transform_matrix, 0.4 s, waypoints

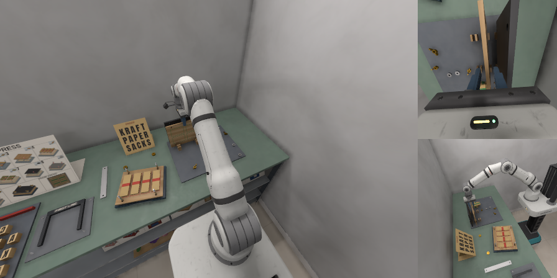R 728 -35 1061, -1 0 -100, 100 2 -1, 28. Base. Camera -3 116 1644, 64 -29 -71, -42 -91 0
matrix: -0.021 1.000 -0.012 0.728 1.000 0.021 0.004 -0.035 0.004 -0.011 -1.000 1.061; gripper: 0.028
base: 0.000 0.000 0.000

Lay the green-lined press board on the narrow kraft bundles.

matrix: -0.021 1.000 -0.001 0.728 1.000 0.021 0.000 -0.035 0.000 -0.001 -1.000 1.047
